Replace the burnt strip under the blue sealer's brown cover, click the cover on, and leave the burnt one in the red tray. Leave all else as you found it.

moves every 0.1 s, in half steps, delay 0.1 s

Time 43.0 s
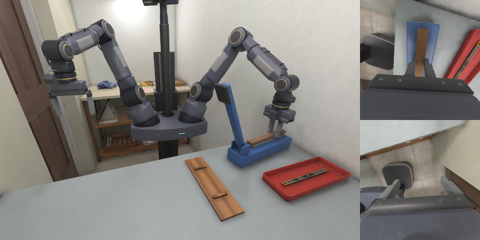C524 R395560400500600500401500483110e404481475 L605592412500600500546500411022e573491470

hold
L502500501
L500506503
L500508503
L499508502
L499508502
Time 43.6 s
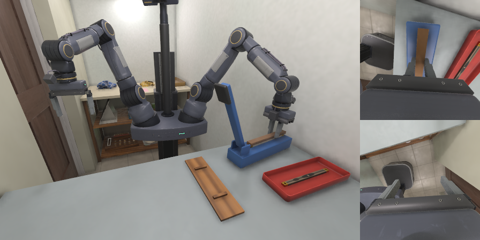C524 R395560400500600500401500483110e404481475 L605593412500600500546500411022e573491469

L499510502
L502510501
L500510503
L499508502
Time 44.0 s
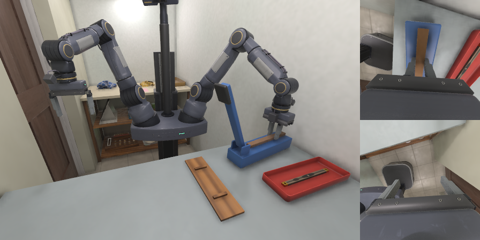C524 R395560400500600500401500483110e404481475 L605595412500600500546500411022e574492468

L499512502
L499514502
hold
hold
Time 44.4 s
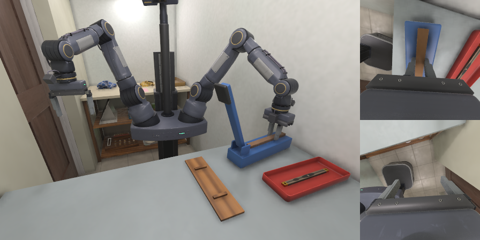C524 R395560400500600500401500483110e404481475 L605595412500600500546500411022e574492468

L499508502
L499502502
L499498502
L500494500
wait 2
L499498502
hold
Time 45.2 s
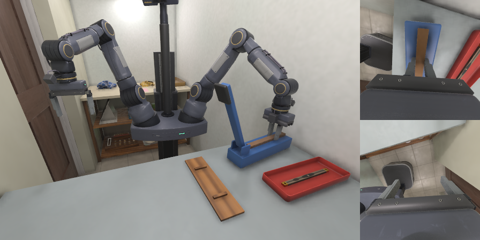C524 R396560400500600500401500483110e404482475 L605595412500600500546500411022e574492468

hold
hold
L499498502500500500533
hold
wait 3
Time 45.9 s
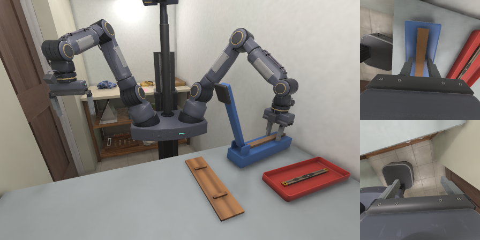C524 R395560400500600500401500483110e404481475 L605595412500600500546500411046e574492468

hold
L500496503
L500470503
L500438500
L500412500
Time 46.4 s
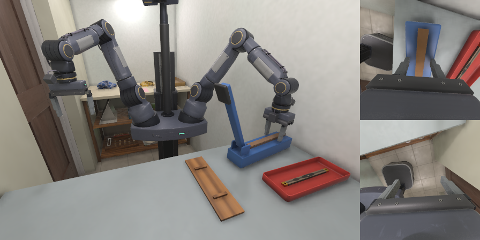C524 R396560399500600500401500483110e404481475 L605593412500600500546500411055e573491469

L499400502
L499396502
L499400502
L500418503
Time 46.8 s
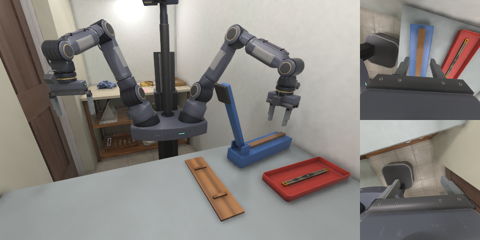C524 R395560400500600500401500483110e404481475 L605573412500600500546500411055e569487476

L499444504
L498472503
L499490502
hold
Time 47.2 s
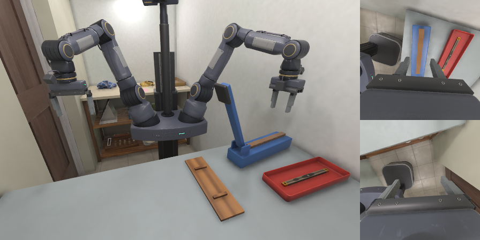C524 R395560400500600500401500483110e404481475 L605560412500600500546500411055e567486479

hold
hold
hold
hold
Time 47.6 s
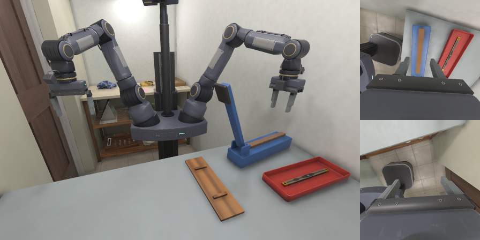C524 R395560400500600500401500483110e404481475 L605560412500600500546500411055e567486479

hold
hold
hold
hold
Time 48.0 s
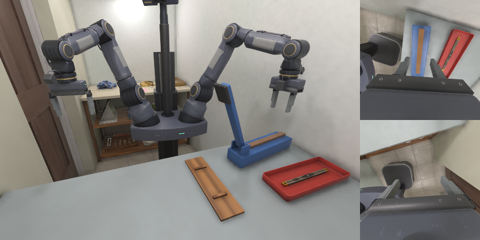C524 R395560400500600500401500483110e404481475 L605560412500600500546500411055e567486479

done
